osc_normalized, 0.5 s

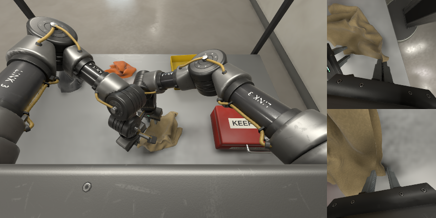R 438 59 14, -1 -5 -100, 30 95 -5, 31. L 297 115 107, 0 0 -100, -82 57 0, 2. Base. Head 0 61. Camera 115 0 725, 48 0 -87, 0 -100 0

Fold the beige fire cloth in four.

[-0.013, -0.032, -0.004, -0.005, 0.001, 0.002, 0.67, 0.000, 0.000, 0.000, 0.000, 0.000, 0.000, 1.00, 0.000, 0.000, 0.000, 0.000, 0.000]
